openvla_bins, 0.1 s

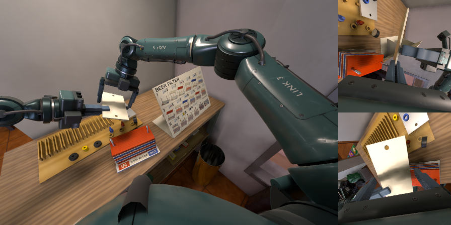R -214 -42 453, -46 78 42, 79 14 60, 103. L -232 -9 409, 65 -2 76, 46 -78 -42, 3. Base. Camera 504, 0 -74 -67

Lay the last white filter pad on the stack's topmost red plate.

128 129 128 128 127 129 240 128 128 128 128 128 128 0 128 128 128
